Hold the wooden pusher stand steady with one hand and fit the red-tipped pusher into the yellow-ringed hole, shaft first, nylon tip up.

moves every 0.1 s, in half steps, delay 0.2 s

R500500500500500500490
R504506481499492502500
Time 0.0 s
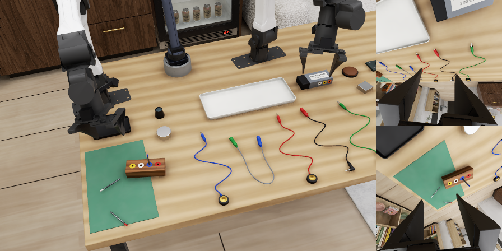C546 R434692427517591462597478491075 L584691478486590460597504476075

R509514451499478502483
R514520420495466504500
R516520402491458503488
R515520389486454503500
R513520385483454503488
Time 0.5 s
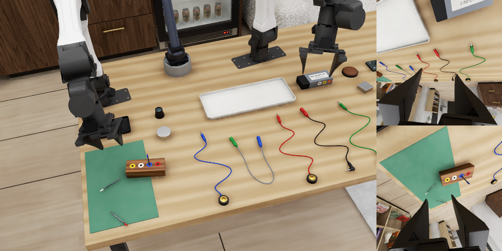C546 R436695414522590463597480510042 L584691478486590460597504476075

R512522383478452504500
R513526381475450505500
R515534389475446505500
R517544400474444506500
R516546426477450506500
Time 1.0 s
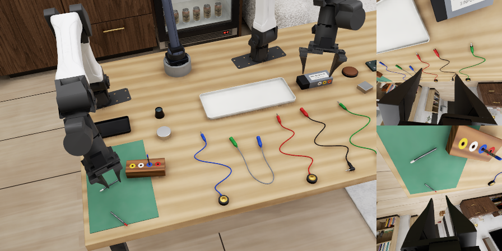C546 R440701387535584459586488550030 L584691478486590460597504476075

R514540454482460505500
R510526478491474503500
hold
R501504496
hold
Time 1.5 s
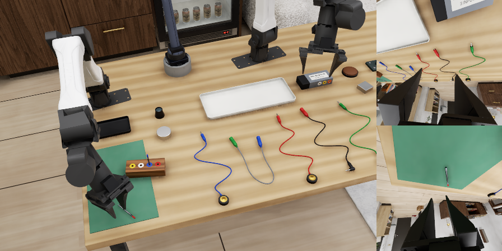C546 R442709376544580460568499573030 L584691478486590460597504476075

hold
R513504513500498500500
R531510533498496499497
R541518547
R544524552497498501500
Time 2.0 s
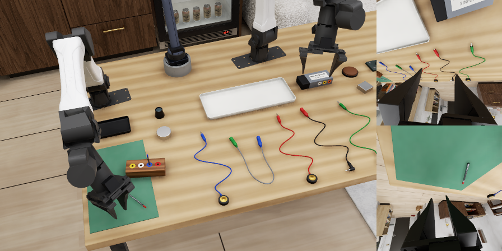C546 R445710379545580460567499574027 L584691478486590460597504476075

R537534545499500502500
R526546532499504502500
R516540518500504500500
R507522507
R503510502500500500474
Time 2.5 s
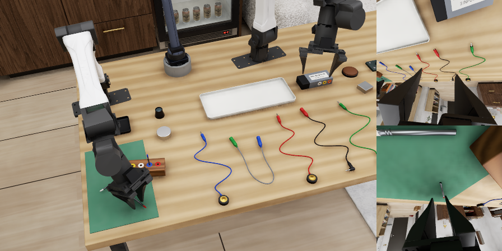C546 R453718388544580459568500574027 L584691478486590460597504476075

hold
hold
hold
hold
hold
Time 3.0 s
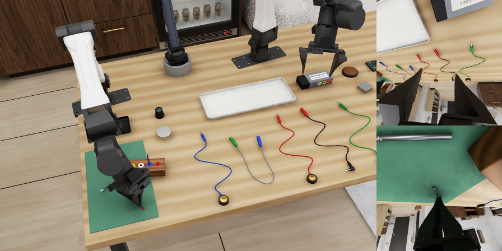C546 R453718388545579459568500573003 L584691478486590460597504476075

R499500502
R498492503501498503500
R498488503502484508500
R496488502499470512500
R496486499498454513500
R494488501500444514500
R490492500501438513500
R486498500503438509500
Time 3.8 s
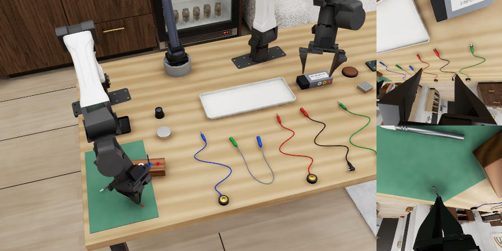C546 R452715388546583469550504586003 L584691478486590460597504476075

R484502502504438505500
R486506500504438501500
R487512501506438495500
R489516502507440490500
R493516503505452489500
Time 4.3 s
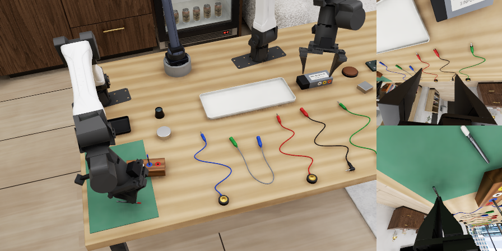C546 R449715388551586496501504600003 L584691478486590460597504476075

R498514503505464489522
R499508502503480492500
hold
hold
R502500501501500503500
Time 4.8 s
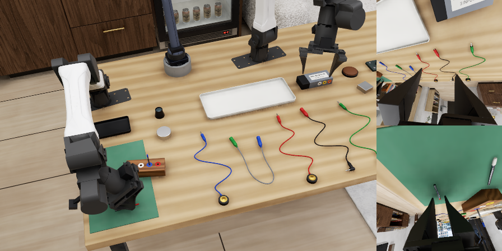C546 R448718389555582515471502596025 L584691478486590460597504476075

R500498500498498513500
R496498499495498525500
R496498499493498539500
R496494499491500549500
R497492501487500554500
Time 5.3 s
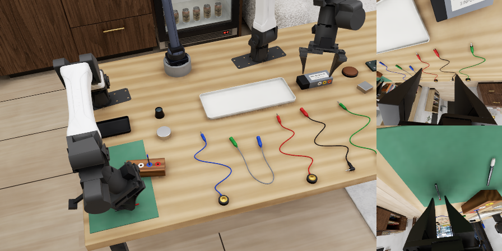C546 R447718389546588514469500595025 L584691478486590460597504476075

R497494501484500555500
R499494502484500555500
R499494502483500554500
R499496502481502553500
R497498501478502553500
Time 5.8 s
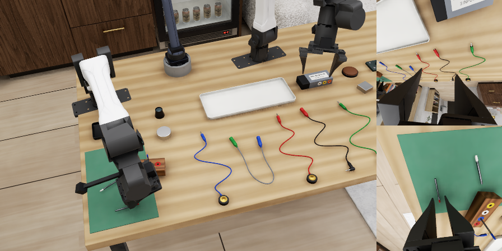C546 R447717389504600503470498595025 L584691478486590460597504476075

R497498501477502552500
R496498499476500549500
R497500498480500540500
R497500498485500529500
R499500497492500516500
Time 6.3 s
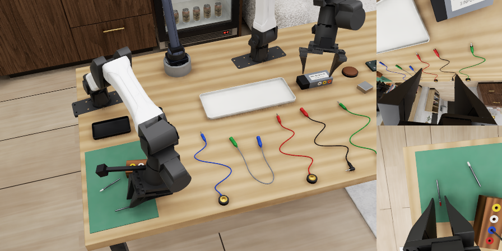C546 R446717389463592486471503596025 L584691478486590460597504476075

hold
hold
hold
R501510503500502500500
R502520504498504499500
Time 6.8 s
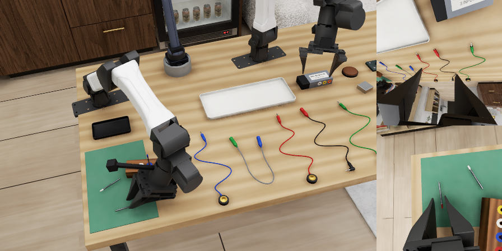C546 R446716388455587481470505595025 L584691478486590460597504476075

R501526506499506497500
R502526504
R502520504
hold
hold
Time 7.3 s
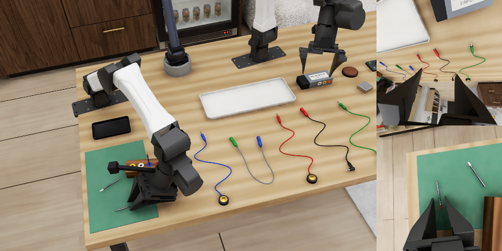C546 R446720389454587481473506596024 L584691478486590460597504476075

R503512502502504497476
hold
hold
R504512501502500494500
hold
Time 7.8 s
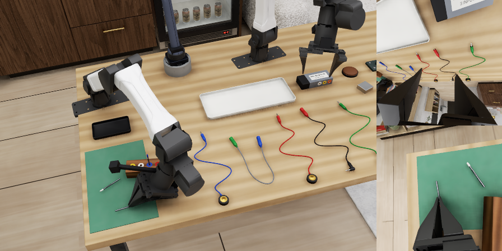C546 R446720389453586482473506596003 L584691478486590460597504476075

hold
R504502501 L484502492500506500500
R506492502 L464504482499516502500
R508484503506502485500 L437508469499528504500
R505478506511500473500 L416510457499538504500
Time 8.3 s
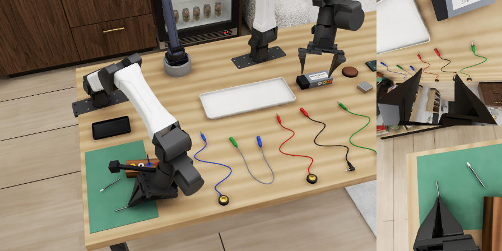C546 R446719389454587482473506596003 L581691476484590460596505471075

R504466512515500460500 L400512448498544506500
R503456521519498450500 L393512444497548505500
R502452533519496443500 L391510443497546505500
R500452543521496441500 L391508443497544505500
R497452551519496440500 L393506444497542505500
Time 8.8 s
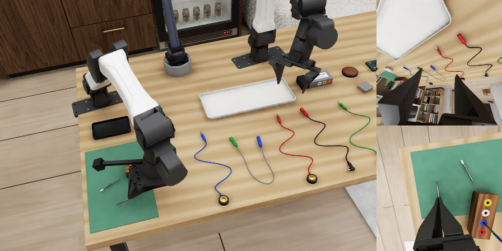C546 R447711393485599494474502597003 L559694464467589467580508440075

R496452555516496441500 L393504444497540505500
R497452558514498440500 L391504443495538504500
R497458558514500440500 L391506443494536505500
R497464554513502441500 L395508445493534507500
R497470551512504440500 L395508445493532507500
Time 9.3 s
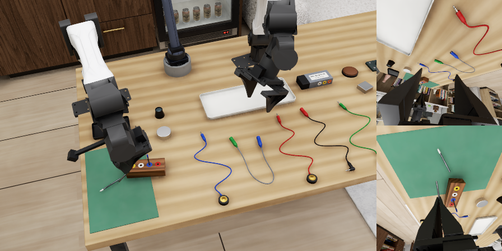C546 R446700406533594508473501596003 L533695451455586477556507418075

R498478545513508439500 L393508444490530508500
R500486539514512440500 L391510443490528508500
R501494527514516444500 L390510445487528508500
R500500517512516450500 L390510445487526508500
R502502508510514461500 L391512443486526510500
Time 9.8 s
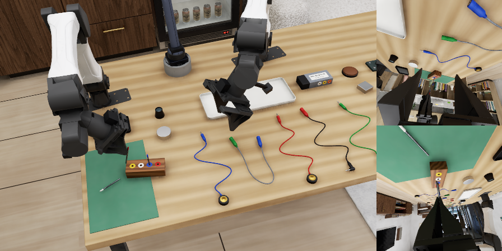C546 R445696416573566514481501598003 L508697437445581482535503406075

R502502501506510473500 L392514441485526511500
R501502498503506485500 L393518444484524513500
L395520448484524513500
L408524457487520513500
L424524465489518512500
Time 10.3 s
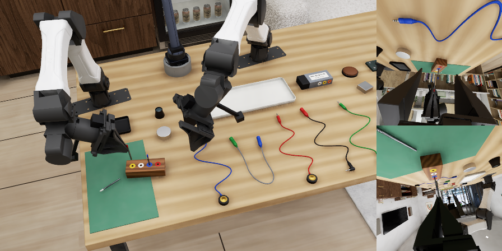C546 R445696418586550511488498599003 L483700424434574485515493401075

L447524478493514510500
L465522488495512507500
hold
hold
L497502501
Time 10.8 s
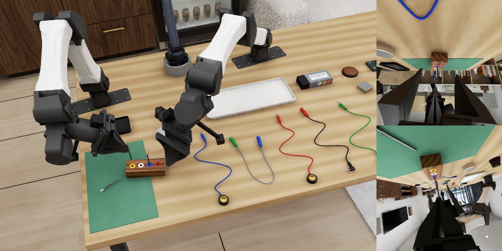C546 R445696418586550511488498599003 L471705419428568488505488401075

hold
L498504499499500502497
L491512499501502503500
L483524500501502503497
L481528499501502503500
L479532498501502503497
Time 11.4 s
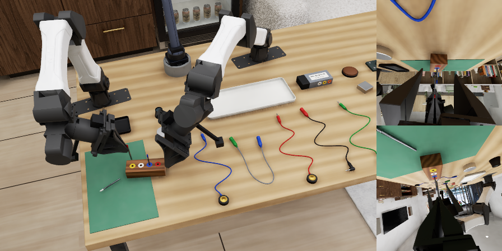C546 R445696418586550511488498599003 L470707418427568488505488401069

L482532498501502503500
L485528497501502503497
L489518498
L494508501500500500497
L497502501500500500500
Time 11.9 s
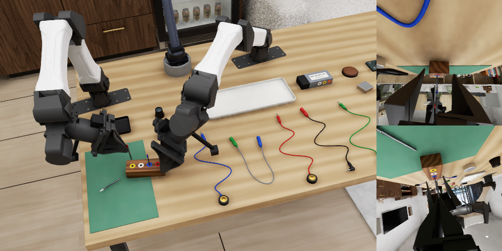C546 R445696418586550511488498599003 L466714418426566489504488401063

L499502502500500500497
hold
L500502500500500500497
hold
L497498501500500500497
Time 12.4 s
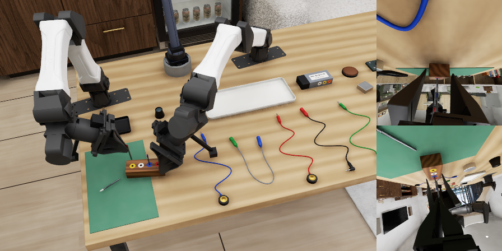C546 R445696418586550511488498599003 L466715418426566489504488401054

hold
L500500500500500500497
hold
L499502502500500500497
L500502500
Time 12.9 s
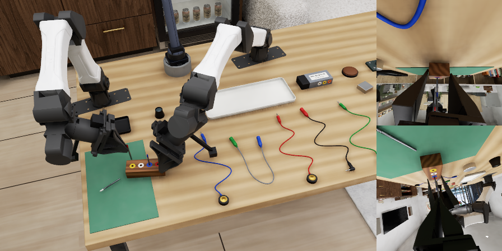C546 R445696418586550511488498599003 L466714418426566489504488401048

L500502500502500501497
L499500502
hold
L499502502
L499504502
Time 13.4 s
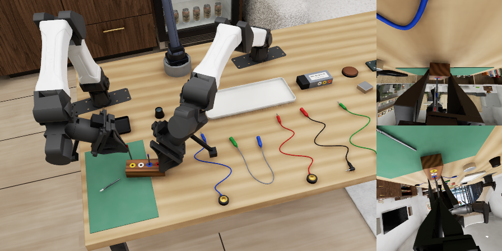C546 R445696418586550511488498599003 L466714418426566489504488401045

L498506503
L499504502
hold
hold
R501510498496500502500
R501520498491500506500
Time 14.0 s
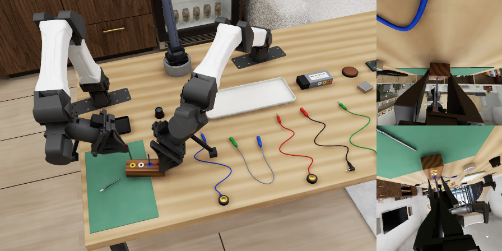C546 R445696418586550511488498599003 L466715418425566489504488401045

R500522500488500507500
R500518500491500506500
R499510502495500504500
hold
hold
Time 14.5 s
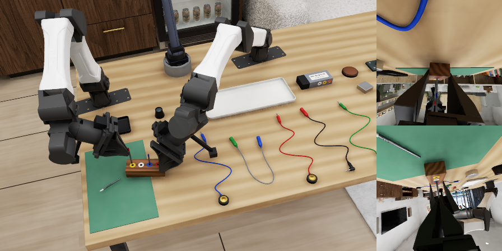C546 R445700418584554508488504599003 L466715418425566489504488401045

hold
R502504501
R502508501
R500508500
R500508500
R499508502
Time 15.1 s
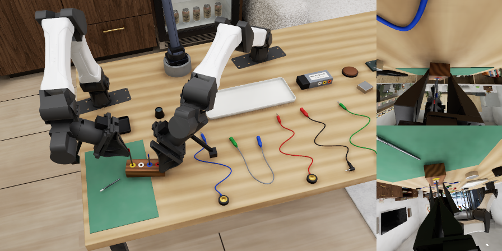C546 R445701418584554508488505599003 L466715418425566489504488401045

R497508501
R497508501
R496508502
R497506505
R495504507
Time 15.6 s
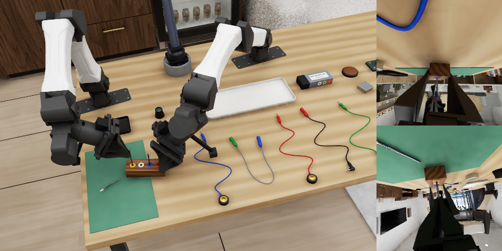C546 R445703418584554508488505599003 L466715418425566489504488401045

R494504505
R493506503
R494506501
R496506499
R499504502
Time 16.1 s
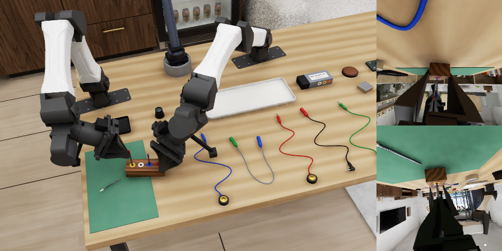C546 R444703418584553507488506599003 L466714418425566489504488401045

R502506501
R502506501
hold
hold
hold
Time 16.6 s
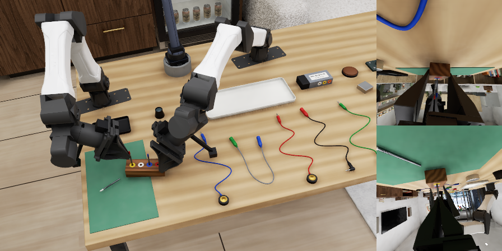C546 R445704418584553508488505599003 L466714418425566489504488401045

R497508501
R499514502
R500518500
R500520500
R500516500
R500512500
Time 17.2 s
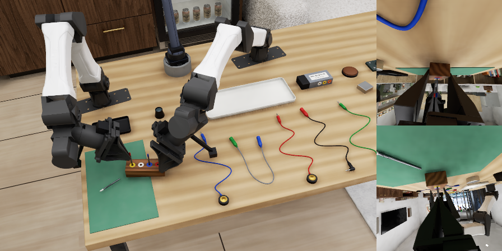C546 R445706418584554508488505599003 L466714418425566489504488401045

hold
hold
R500506500502500501517 L500504500499500497525
R500504500 L500502500
hold
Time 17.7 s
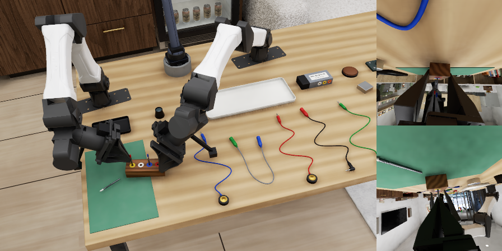C546 R445707418584554508488505599003 L466714418425566490504488401045

R498500499 L502498501
R492494497499500502500 L503492502
R485486494498500503500 L509482504
R475474490496500502500 L518464505
R464460485494502501500 L525448505
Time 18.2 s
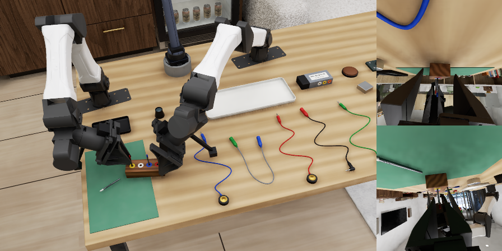C546 R444707418584554507488505599020 L466713418426566489504488401070

R453446480493502503500 L533432505
R444436476492502502500 L537420506
R444436476492502502500 L537420506
R450444481493502503500 L533428508
R468464490 L521452505
